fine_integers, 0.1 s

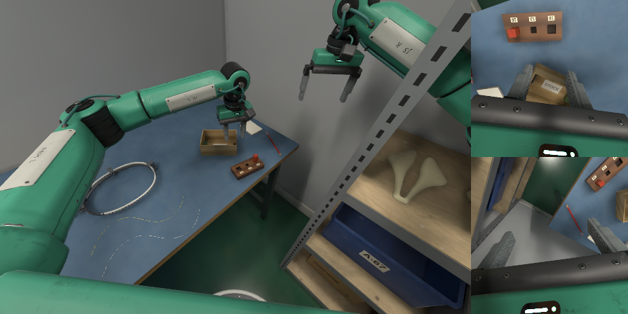R 663 -196 327, 0 0 -100, 0 100 0, 110. L 651 64 166, 0 0 -100, -41 91 1, 50. Camera 137 8 596, 68 7 -73, 10 -99 0
66265,-19640,32671,17,-31397,7,11000,65060,6382,16566,6498,-30696,-71,4996

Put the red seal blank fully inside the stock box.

66256,-19651,32674,18,-31408,5,11000,65397,1214,14268,8092,-30304,-80,4396
